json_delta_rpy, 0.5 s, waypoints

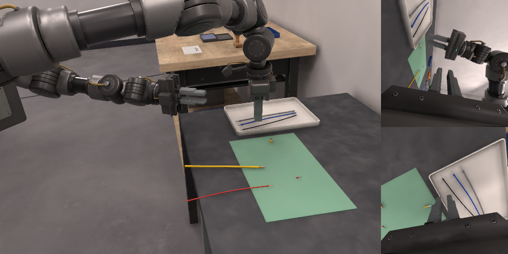R 620 -503 56, 5 3 -100, 84 54 6, 14. L 525 -377 124, 26 -97 0, 0 0 100, 14. Camera -179 -920 494, 68 57 -46, 61 -79 -8

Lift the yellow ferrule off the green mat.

{"right": {"position": {"x": -17.7, "y": -26.6, "z": -0.1}, "rotation": {"roll": -2.1, "pitch": 2.0, "yaw": 63.2}}, "left": {"position": {"x": -0.2, "y": 0.0, "z": -0.2}, "rotation": {"roll": 0.0, "pitch": 0.0, "yaw": 0.1}}}
